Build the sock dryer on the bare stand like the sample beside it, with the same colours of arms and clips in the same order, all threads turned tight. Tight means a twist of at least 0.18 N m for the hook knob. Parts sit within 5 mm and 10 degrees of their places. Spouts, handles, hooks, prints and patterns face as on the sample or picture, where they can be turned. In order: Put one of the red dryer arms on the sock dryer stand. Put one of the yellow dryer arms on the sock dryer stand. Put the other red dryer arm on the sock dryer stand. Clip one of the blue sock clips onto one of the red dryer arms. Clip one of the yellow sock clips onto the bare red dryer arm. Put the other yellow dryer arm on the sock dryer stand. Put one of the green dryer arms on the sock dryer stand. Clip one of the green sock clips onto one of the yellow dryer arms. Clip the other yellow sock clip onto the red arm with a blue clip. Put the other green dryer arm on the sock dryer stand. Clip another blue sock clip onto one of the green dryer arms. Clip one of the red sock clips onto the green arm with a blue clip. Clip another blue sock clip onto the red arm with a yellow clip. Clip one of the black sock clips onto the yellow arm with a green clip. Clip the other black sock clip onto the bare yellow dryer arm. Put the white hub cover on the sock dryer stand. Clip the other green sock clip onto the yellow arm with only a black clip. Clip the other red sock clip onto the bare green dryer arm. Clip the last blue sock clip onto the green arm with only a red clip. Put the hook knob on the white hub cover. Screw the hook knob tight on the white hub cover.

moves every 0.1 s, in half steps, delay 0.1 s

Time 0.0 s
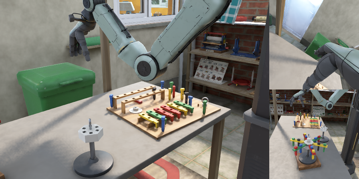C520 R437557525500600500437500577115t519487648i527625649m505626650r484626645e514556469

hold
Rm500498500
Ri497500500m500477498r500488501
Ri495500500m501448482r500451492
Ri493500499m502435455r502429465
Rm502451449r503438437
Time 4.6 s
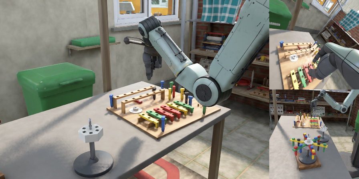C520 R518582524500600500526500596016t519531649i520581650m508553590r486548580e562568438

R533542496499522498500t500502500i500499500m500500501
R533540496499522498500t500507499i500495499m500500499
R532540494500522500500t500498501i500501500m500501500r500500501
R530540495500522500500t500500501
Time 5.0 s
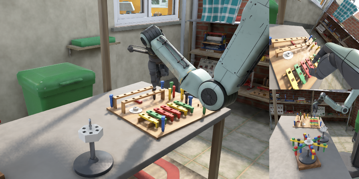C520 R525591523500600500543500590007t520537648i521574649m508552589r486548579e566571435

R531540497500522500500m500500501
R533540496500522500500
R533540496502522499500
R532542494502524499500
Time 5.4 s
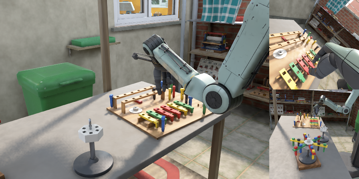C520 R532600522499600500558500582011t520534649i521577650m508553590r486548580e569572432

R530544495499524498500
R531548497499522498500
R531552497500520500500
R527554495500518500500
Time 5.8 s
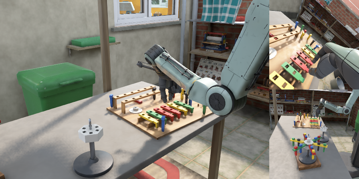C520 R539611521500600500571500570011t520534649i521577650m508553590r486548580e572573430

R522552495500516500500
R514544498500510500500
R507536499500506500500
R503524500
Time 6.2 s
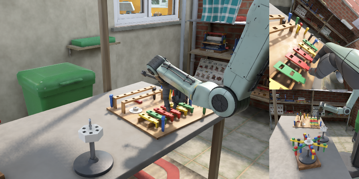C520 R543622520500600500578500562011t520534649i521577650m508553590r486548580e573574429

R500514500
R500506500
hold
hold
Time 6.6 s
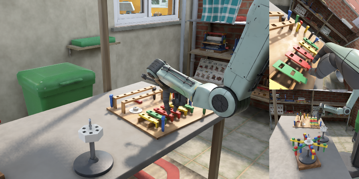C520 R544625520500600500579500562011t520534649i521577650m508553590r486548580e574574429

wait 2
R502510499
R503520497
R503524497500502500500
R502522499t500504499i500499500
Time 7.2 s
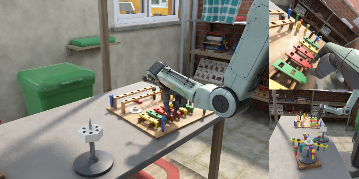C520 R544627520500600500579500562011t520534649i521577650m508553590r486548580e574574429

R500520500t500507499i500496500
R500518500t500506500
Ri500496500
Rt500503500i501496500
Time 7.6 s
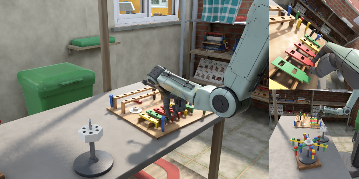C520 R544632520500600500579500561004t520540649i521574650m508553589r486548580e574574428

Ri500497499
Rt501510497i502490497m500500497r500500497
Rt502517494i503484494m500500496r500500496
Rt502519493i503482494
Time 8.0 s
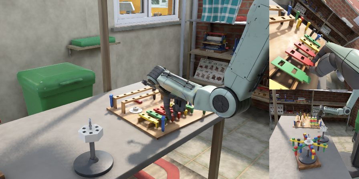C520 R544632520500600500579500561001t520542648i522572650m508553587r486548577e574574428

R500498500t502519493i503481493m500500496r500500496
R500486500m500500496
R499470498r500500497
R494446492500496500500m500500496r500501497
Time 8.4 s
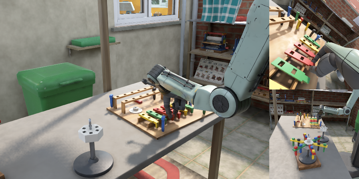C520 R544630520500600500579500561000t520543648i522572650m508553583r486548574e574574428

R486424486500492500500
R474416475500484500500t502518494m500500496r500501497
R461418463500478500500
R449428452500472500500m500500497r500501497
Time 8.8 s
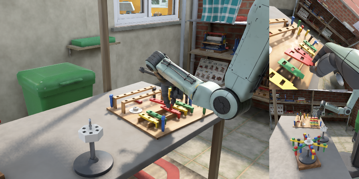C520 R540613515500600501573500568000t520543648i522572650m508553579r486550570e574574427

R440440444500466500500
R436456439500464500500m500501498r500501498
R434468438501464502500
R434474440501464502500
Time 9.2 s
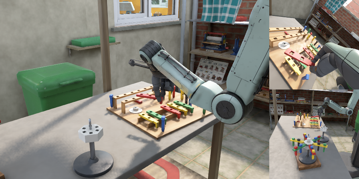C520 R526601503500600502554499584001t520543648i522572650m508553576r486551568e573575422

R434478440500464500500
R433480439498462501500
R432480437500462503500
R432480435500464503500
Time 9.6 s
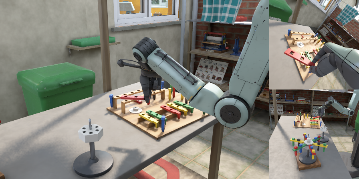C520 R509595488499600503524498597001t520543648i522572650m508554576r486551567e573576416

R432480435500464503500
R430478436500464503500
R429478437498464501500
R426478434498462501500
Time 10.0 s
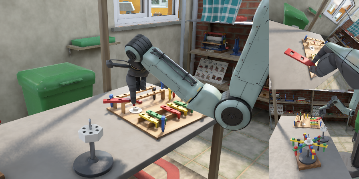C520 R496591475497600503501497600001t520543648i522572650m508554576r486551567e571576414

R428478433500464503500
R426478431500464503500
R425478430498464504500
R426480431498464504500
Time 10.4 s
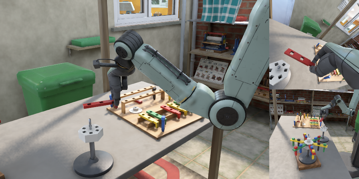C520 R479586460496600502473497596001t520543648i522572650m508554576r486551567e566575412

R424488431498464501500
R424500431498464501500
R429516434498464504500
R443540448498472504500
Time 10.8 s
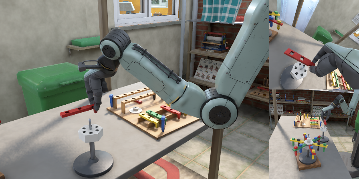C520 R462584445495600501447497585001t520543648i522572650m508554576r486551567e558573411

R462558464498482501500
R480554483498490501500t504518494r500501500
R493540495
R500520500
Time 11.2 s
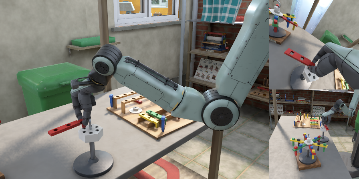C520 R454596438495600499437497578001t521543648i522572650m508554576r486551567e559573409

hold
R501500502
hold
hold
hold
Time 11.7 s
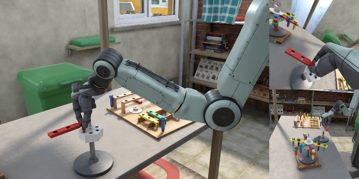C520 R454597438494600499437497578001t521543648i522572650m508554576r486552567e559573409

hold
R501504502501496502500
R501506502501494502500
R501508502
R500508500500498500500
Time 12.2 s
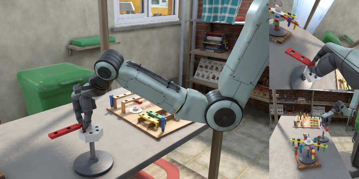C520 R454598439493600500435496576001t521543648i522572650m508554576r486552567e561574409

R500510500
R500508500
hold
hold
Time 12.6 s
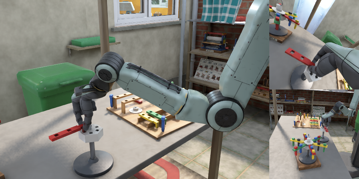C520 R454599439494600500435496576001t521543648i522572650m508554576r486552567e561574409

hold
R500506500
R500510500
R500512500
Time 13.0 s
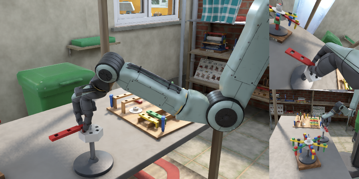C520 R455599439494600500435496576001t521543648i522572650m508554576r486552567e561574409

R500514500
R500516500
R501516502
R501514502
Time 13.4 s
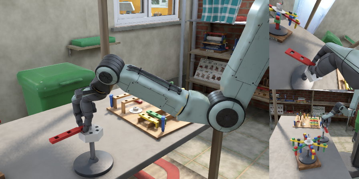C520 R454601438493600500435496576001t521543648i522572650m508554576r486552567e562574409

hold
hold
hold
hold
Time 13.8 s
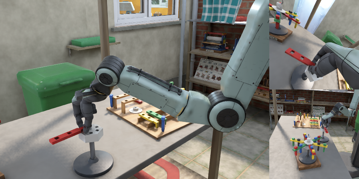C520 R455602439493600500435496576001t521543648i522571650m508554576r486552567e562574409

R500502500t501514495i502486495
R500498500t500505499i500495499
R500496500t500499500i500501500
R500494500
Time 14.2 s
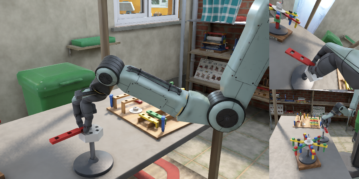C520 R454602439494600500435496576002t521542648i522572650m508554576r486552567e562574409

R500482500
R503470497t500499500i500500499
R509474489499500498500t501498500i500502500
R517484483496500495500t500496500m500500502r500498504
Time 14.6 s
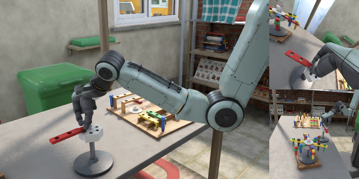C520 R455597438494600499435496576003t521541648i522573649m508554576r486552567e561574409

R516500484496500495500t499496500i499502501m500500505r500497507
R509514489497500497500i499501500m500499505r500497508
R505520496i499501500m500499509r500499507
R502522499t499499500m500500505r500500505
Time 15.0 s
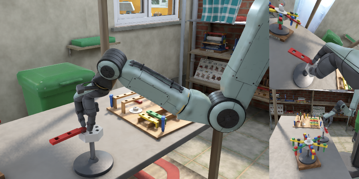C520 R458598435495600497435499576008t520536648i521575650m508553582r486548576e562574408

R503528500m500501504
R503530500i499502501m500500503
Rm500500502
R503520500i499502501m500500502
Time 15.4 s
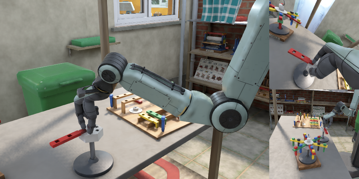C520 R457600435494600498435498576009t520536648i521575650m508553587r486549579e563574408

Rm500500502
Ri499503501
Ri499504501
R503512500
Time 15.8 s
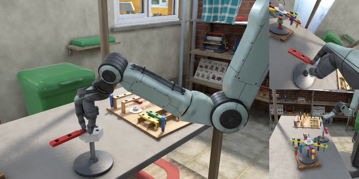C520 R457600435494600498435498576009t520536648i521575650m508553589r486549579e564574408

R503500500
R508478506497502497500
R518448519499508498500
R535438536499516498500t500499500r500500501
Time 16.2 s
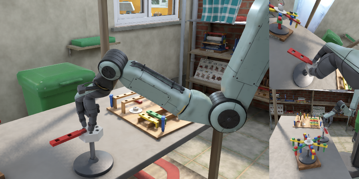C520 R460594437495600497437499578011t520536648i520579651m508553589r486549579e562574409

R556454555500524497500i500499499
R569476567500530497500
R572494570502534499500
R573508572502534499500
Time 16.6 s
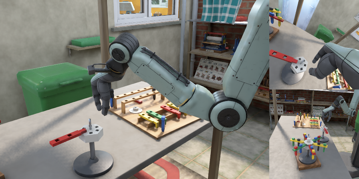C520 R472588448495600498452500588011t519535648i521577650m508553589r486549580e564575410

R573516572500532497500
R573520572500532497500
R572522570503532497500
R571522569503532497500
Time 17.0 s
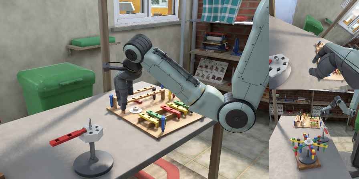C520 R488591464496600498475501597011t519535648i521577650m508553589r486549580e572576412

R572524570500534497500
R571524571502534499500
R572524570503532497500
R571522569500532497500
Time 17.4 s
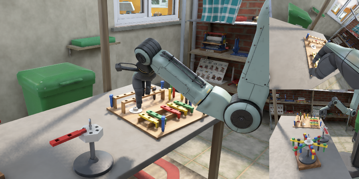C520 R505596479496600500500500600011t519535648i521577650m508553589r486549580e578577412

R572522570500532497500
R571524571503532497500
R569524570503532497500
R571522569502532499500
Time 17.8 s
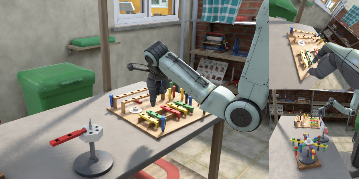C520 R521601494498600500525501597011t519535648i521577650m508553589r486549580e581577414

R572522570502532499500
R571522571500532497500
R571522571500532497500
R571524571502532499500
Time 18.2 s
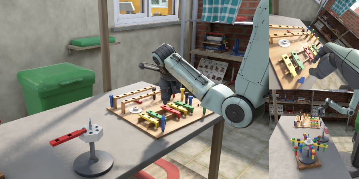C520 R539607512498600500550501586011t519535648i521577650m508553589r486549580e580577420

R571524571503534497500
R571526569502532496500
R568530568500530497500
R563538565502528499500
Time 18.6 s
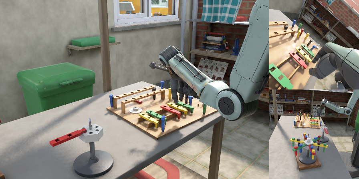C520 R553612525499600500568501573011t519535648i521577650m508553589r486549580e579575426

R554548554502524499500
R535548536502516499500
R517538517502508499500
R504524505
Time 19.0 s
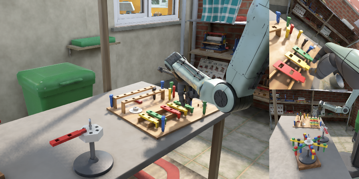C520 R564623535500600499579501562011t519535648i521577650m508553589r486549580e578573435

R498510501
hold
hold
hold
hold
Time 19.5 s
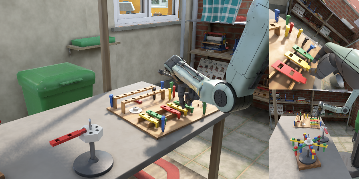C520 R564624535500600500579500562011t519535648i521577650m508553589r486549580e578573435

R499510498
R499520498
R500524500
R500524500t500501500
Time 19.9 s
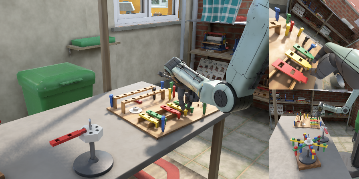C520 R564627535500600500579500562011t519535648i521577650m508553589r486549580e578573434

R500522500t500504500i500497500
R500518500
R500510500t500504500i500496500
Rt500503500i501496500
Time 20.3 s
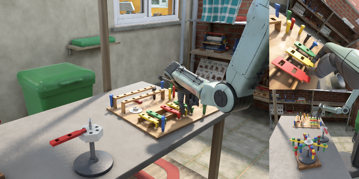C520 R564632535500600500579500562006t520538648i521575650m508553589r486549580e578573434

Rt500503500
Rt500503500i501496500
Rt500503499i500497499
Rt501510497i501489497m500500497r500500497
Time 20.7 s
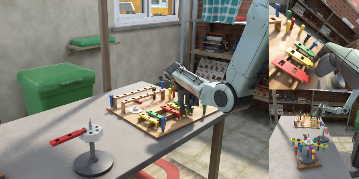C520 R564632535500600500579500562003t520540649i522573650m508553589r486549580e578573434

R500498500t502518494i503483494m500500496
R500486500t502519493i503482493r500500496
R499470498t502520493i503481493m500500496r500500497
R496444493500496500500t502519494m500500496r500500497
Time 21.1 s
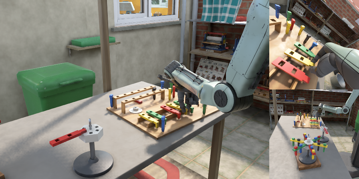C520 R564628535500600500579500562001t520542648i521571650m508553585r486549575e578573434

R491422486500490500500r500500497
R482416476500480500500m500500496r500501497
R474418467500470500500
R469430460500466500500m500500496r500501497
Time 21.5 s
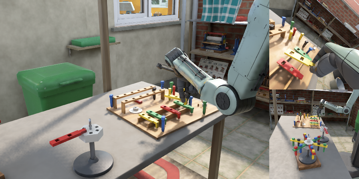C520 R560610530500600501569500573001t519542648i521571650m508553580r486550572e579575430

R468448456500464500500
R465460456500464500500m500500497r500501497
R467468457500464500500
R467474457500464500500
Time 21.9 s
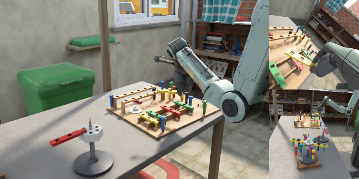C520 R552600520500600501546499589001t519542648i521571650m509553577r486551569e582577422

R467480457498464501500m500501499r500501499
R467484457498464501500
R468486456498464501500
R470488458500464503500
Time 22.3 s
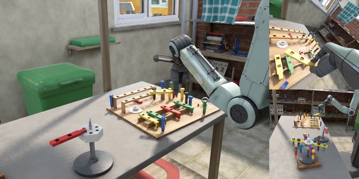C520 R545596511500600501520499598001t519542648i521571650m509554576r486552568e585578415

R468490459500464503500
R467490457498464501500
R465490456500464500500
R464492457501464502500
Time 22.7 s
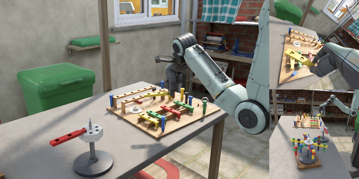C520 R538594502499600501495499600001t519542648i521571650m509554576r486552568e588578410

R464492457500464503500
R463490456498464501500
R460490455498464501500
R460490455498464501500
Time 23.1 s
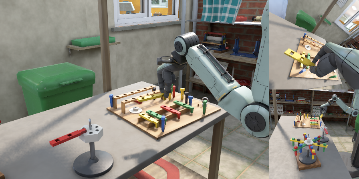C520 R529592493499600501467498594001t519542648i521571650m509554576r486552568e590578406

R460490455500464503500
R457490455498466504500
R454490455497464503500
R453490453498464501500
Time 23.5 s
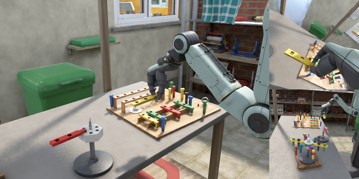C520 R520590482497600500443498582001t519542648i521571650m509554576r486552568e591578405

R450488453498464501500
R447488453498464501500
R446488451498464501500
R442488450498464501500
